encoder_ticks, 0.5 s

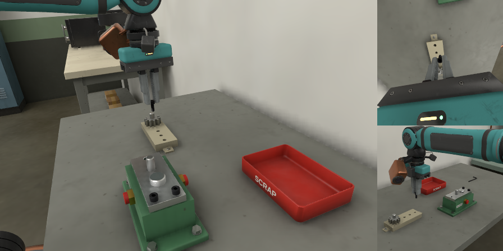R joints 11 -14 109 0 84 -96, 508 -89 134, -1 -1 -100, -100 9 0, 12. Camera 279 -635 323, 47 78 -42, 84 -54 -7
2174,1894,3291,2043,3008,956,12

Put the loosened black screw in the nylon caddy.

2103,1921,3337,2047,2932,1087,0
